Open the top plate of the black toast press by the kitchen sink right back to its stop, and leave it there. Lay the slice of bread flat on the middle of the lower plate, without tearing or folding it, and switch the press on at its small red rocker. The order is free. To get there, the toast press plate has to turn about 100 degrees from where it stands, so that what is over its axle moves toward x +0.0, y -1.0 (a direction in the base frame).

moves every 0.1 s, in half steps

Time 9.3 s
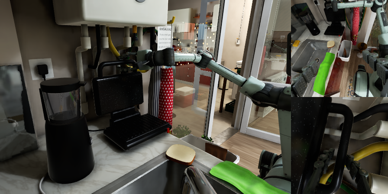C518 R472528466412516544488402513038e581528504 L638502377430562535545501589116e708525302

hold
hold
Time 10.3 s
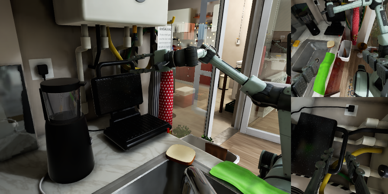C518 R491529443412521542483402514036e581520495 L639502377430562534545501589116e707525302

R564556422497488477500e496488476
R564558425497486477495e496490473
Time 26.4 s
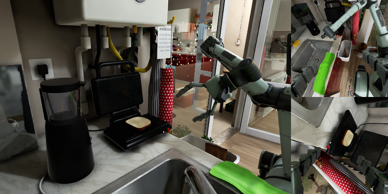C518 R542563412432564535443424529100e581510475 L638502377430562535545501589116e707525302

hold
hold
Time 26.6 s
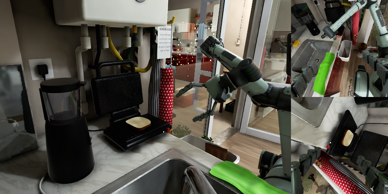C518 R542563412432564535443424529100e581510475 L638502377430562535545501589116e707525302

hold
hold
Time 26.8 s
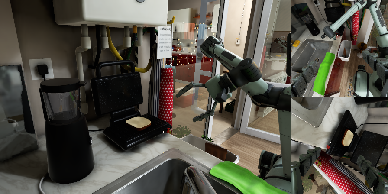C518 R542563412432564535443424529100e581510475 L638502377430562535545501589116e707525302

done
